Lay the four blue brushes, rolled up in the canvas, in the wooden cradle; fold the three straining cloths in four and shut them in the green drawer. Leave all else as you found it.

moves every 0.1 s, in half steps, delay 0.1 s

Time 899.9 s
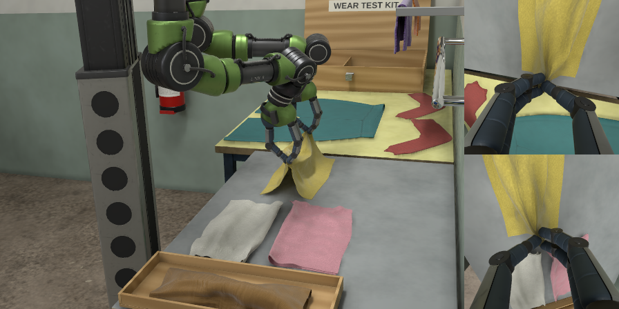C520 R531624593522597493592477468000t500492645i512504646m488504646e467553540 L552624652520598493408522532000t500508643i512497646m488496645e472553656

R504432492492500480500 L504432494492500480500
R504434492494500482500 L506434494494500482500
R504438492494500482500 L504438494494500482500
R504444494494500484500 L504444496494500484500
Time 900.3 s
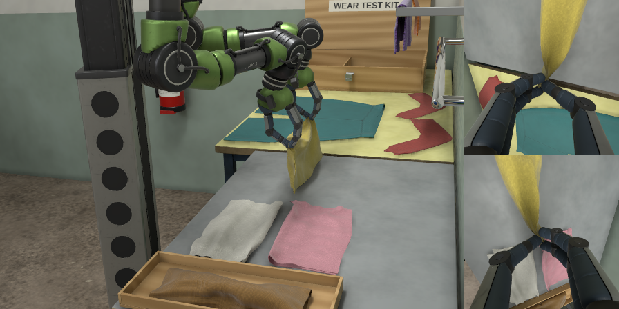C520 R532613591532594490589467469000t500492645i512504646m488504646e464552537 L553614651531595489411532531000t500508643i512497646m488496645e466553656

R502456494496500488500 L502456496496500486500
R500466496496500492500 L502468498496500490500
L500480498
hold
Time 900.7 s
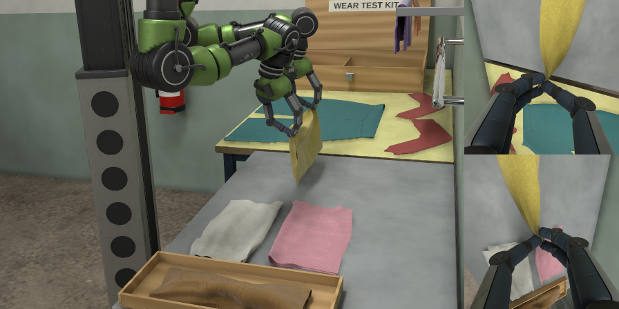C520 R533606591538592488587460470000t500492645i512504646m488504646e462552535 L554607651537592487413540530000t500508643i512497646m488496645e462553656

hold
R498498500500500498500
hold
hold
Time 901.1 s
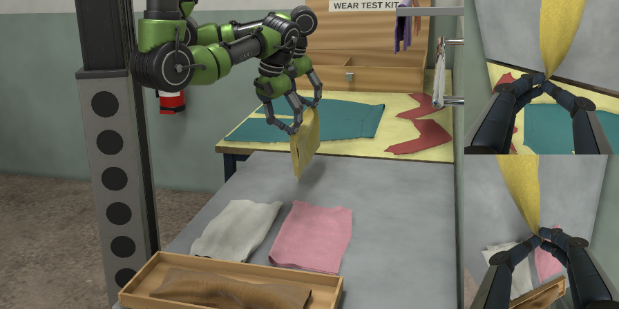C520 R533605591538591487586459470000t500492645i512504646m488504646e463552535 L554606651538592487414540530000t500508643i512497646m488496645e462552656

hold
hold
hold
hold
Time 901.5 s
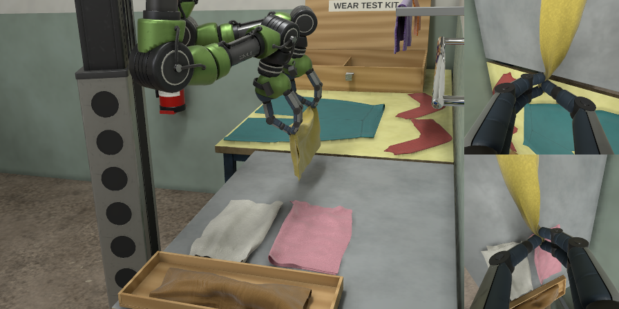C520 R533605591539591487586459470000t500492645i512504646m488504646e462552535 L554606651538592487414540530000t500508643i512497646m488496645e462552656

hold
hold
hold
hold
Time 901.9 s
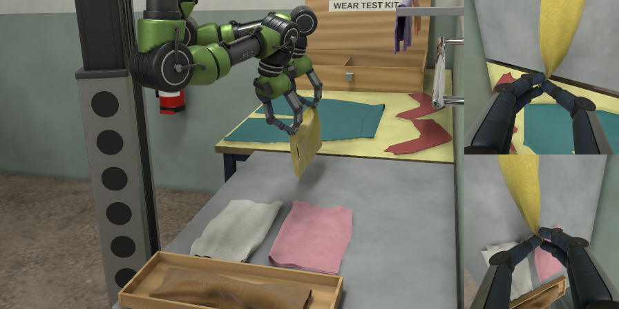C520 R533605591539591487586459470000t500492645i512504646m488504646e462552535 L554606651538592487414540530000t500508643i512497646m488496645e462552656

hold
hold
hold
hold
hold
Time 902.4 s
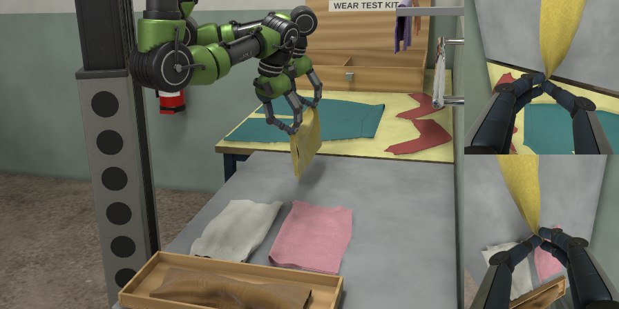C520 R533605591539591487586459470000t500492645i512504646m488504646e462552535 L554606651538592487414540530000t500508643i512497646m488496645e462552656

R492510500 L494508500
R486520500 L486518502
R476536502500502500500 L476532504
R470546506 L468542508
R464552508500502502500 L464548510
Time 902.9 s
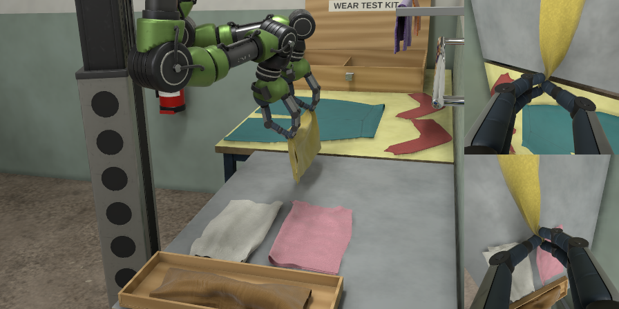C520 R531609591539591487586459470000t500492645i512504646m488504646e462552534 L552609651538592487413540530000t500508643i512497646m488496645e460552656

R458554510500500504500 L460550512502500502500
R458552512502500506500 L458550514
R456550514 L458550516502500504500
R456548516504500506500 L456550516502500506500
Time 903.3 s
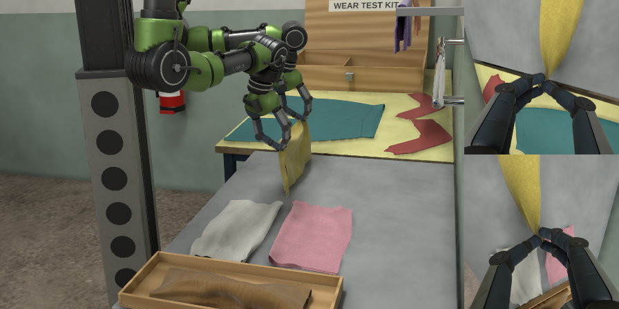C520 R525617593537592487587461469000t500492645i512504646m488504646e461551532 L546617653537592487413539530000t500508643i512497646m488496645e455552656

R456548516504500508500 L456550516504500508500
R454548516504500510500 L454548516504500510500
R454548514504500512500 L454548516504500512500
R454546516504500512500 L454546516504500512500
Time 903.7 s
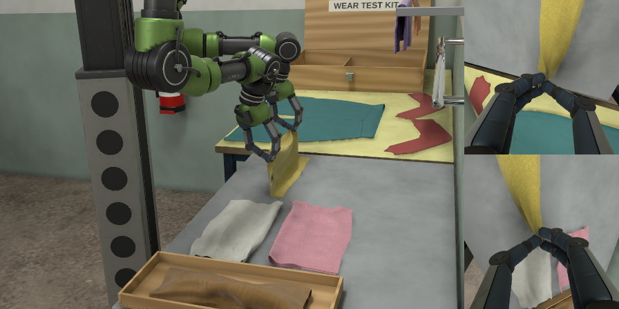C520 R518625595533594488588465469000t500492645i512504646m488504646e462551530 L539625655533594489412535531000t500508643i512497646m488496645e452551656

R454546516506500512500 L454546516504500512500
R454546516506500514500 L452544516506500512500
R452544516506500514500 L452544516506500514500
R452544516506500514500 L452544516506500514500
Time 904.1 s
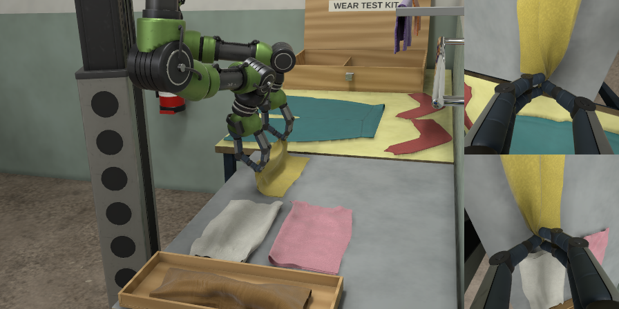C520 R510633598526596491590472468000t500492645i512504646m488504646e463551530 L532632658527596491409528532000t500508643i512497646m488496645e450550655

R452542516506500514500 L452544516506500514500
R456540516506500514500 L454540516506500514500
R460536514504500514500 L460536514504500512500
R468528512504500510500 L468528512504500510500
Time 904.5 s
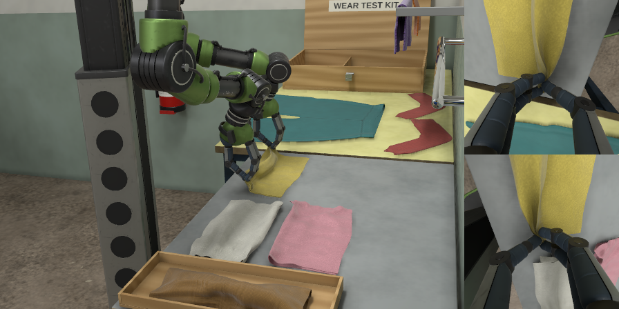C520 R503639600519598493592480467000t500492645i512504646m488504646e464551530 L524639661519598494408520533000t500508643i512497646m488496645e449550655

R474520508502500508500 L476520508502500508500
R484512504 L484512506
hold
hold
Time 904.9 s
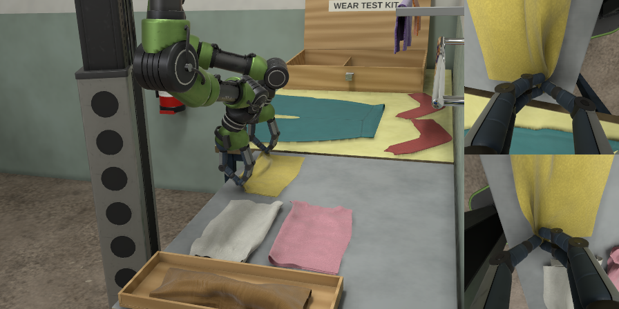C520 R499643602515599494593484467000t500492645i512504646m488504646e465552531 L520643662515599495407516533000t500508643i512497646m488496645e450550654

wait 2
R496500502t500518491i500487493m500486493 L496500500t500486493i500512494m500512494
R492502502t500504497i500500498m500500498 L492500502t500499498i500498498m500498498
R488502504t500487500i500516500m500516500 L490500502t500513502i500483501m500483501
R486500504t500481501i500518500m500518500 L488500504t500519503i500478501m500481501
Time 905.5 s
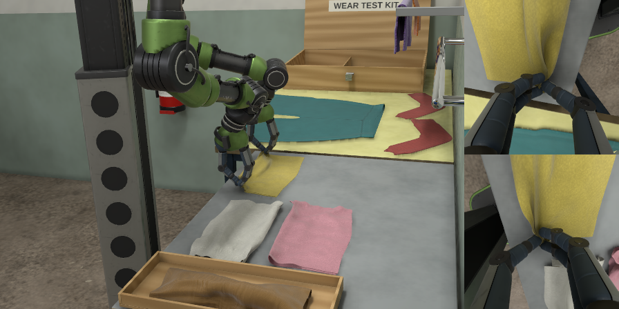C520 R499643602515599494593484467000t500492644i512505646m488505646e465552531 L520643662515599495407516533000t500508643i512496646m488495645e449550654

R486500504t500481502i500520501m500521501 L488500504t500518503i500480502m500481502
R488498504t500490501i500511501m500512501 L488500504t500509501i500490500m500489501
R488500504t500497500i500505500m500505500 L488498504m500495500
R488498504m500501500 L486498504
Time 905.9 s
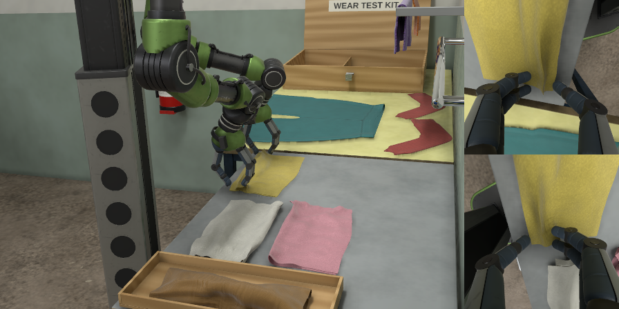C520 R497643602515599494593484467035t500473646i512525647m488525646e466552531 L518643663515599495407516533034t500527646i512475647m488475647e448550654

R486500504 L486498504
R486498504 L486500504
hold
hold
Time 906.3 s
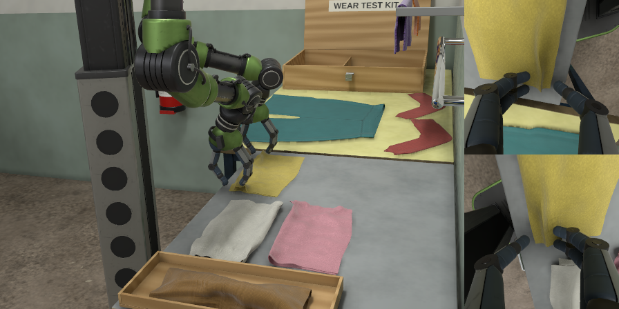C520 R495643603515599494593484467036t500473645i512526646m488526646e466552530 L516643664515599495407516533036t500527646i512474646m488474647e446549653

hold
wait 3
R498478500t500491500i500509500m500509500 L498494500
R496454498502500498500t500488500i500512500m500512500 L498490500
R500430488502504498500 L496486500500500498500
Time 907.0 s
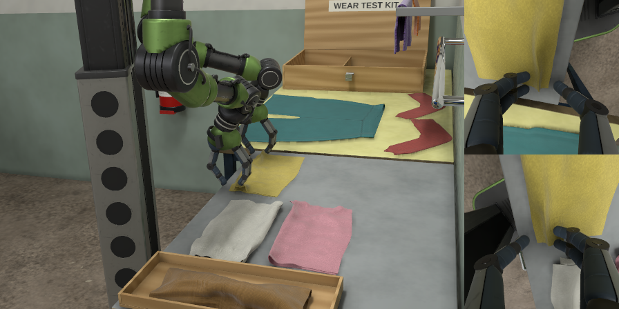C520 R494643603515599494593484467039t500471645i512528646m488528646e466551530 L515643664515599495407516533036t500527646i512474646m488474647e446549653

R508422474502512498500 L496482500
R522438456504526498500 L494480500500500496500
R534458440506538500500 L496478500
R542478428506546500500 L496478500
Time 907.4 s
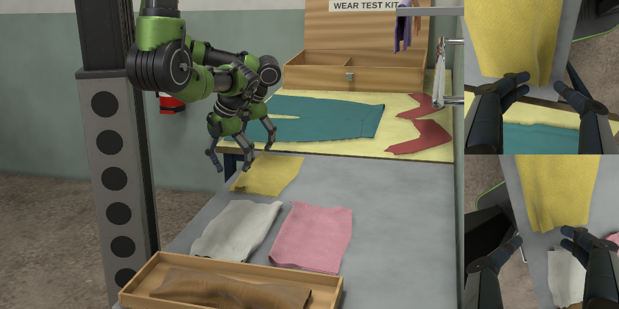C520 R495632600515599495591484462059t500461645i512537646m488537646e462550524 L515640664516599495407517533036t500527646i512474646m488474647e444549653

R549486422508548502500 L498478500498500498500
R551492420506550502500 L496478500498500498500
R551492420508550502500 L494478502
R549492420506550500500 L494478500498500496500
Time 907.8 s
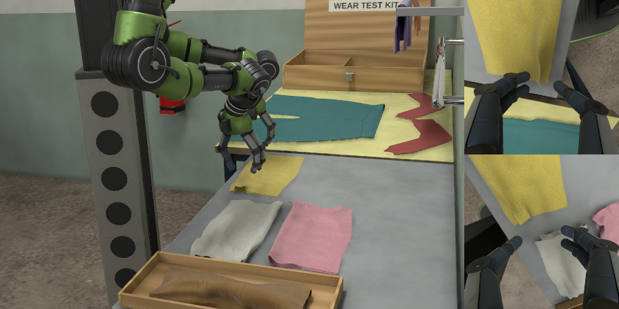C520 R503629589513599496579487440059t500461645i512537646m488537646e451547522 L515637664517598494407518533036t500527646i512474646m488474647e442548652

R549492418506550500500 L494480500
R549492418506550500500 L494480500
R551494418506550500500 L494480500500500496500
R551498418506550502500 L492480498498498496500
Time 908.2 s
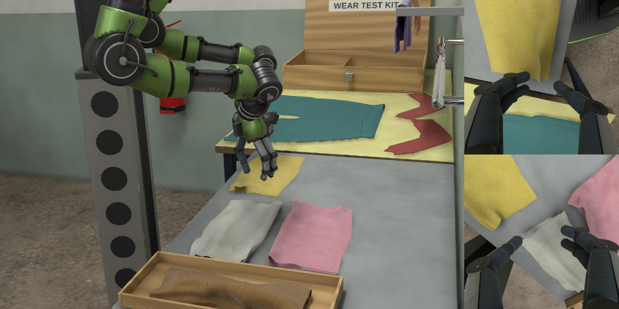C520 R511627576510599497559491420059t500461645i512537646m488538646e440545530 L514634664519598493408520532036t500527646i512474646m488474647e439547651

R553502418504550502500 L492480498498498494500
R553506418504550504500 L492482496498500492500
R553508418504550504500 L492484496498500492500
R553512418504550506500 L490484496498500492500
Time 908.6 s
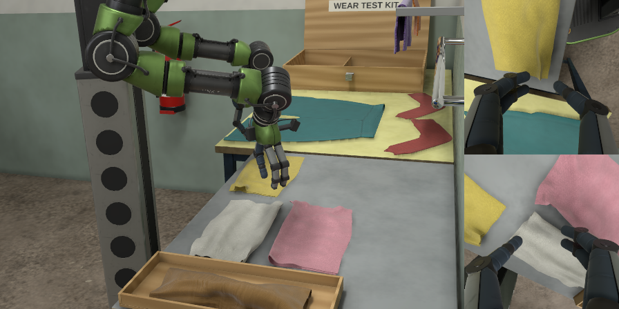C520 R519627563508600498535495407059t500461645i512537646m488538646e438546543 L513630664522597493408523532036t500527646i512474646m488474647e436546651

R553512418504550506500 L490486496496500492500
R555512418502550506500 L490486496496500492500
R553512418502550506500 L488488494496500492500
R553512418504550506500 L490486494498500492500
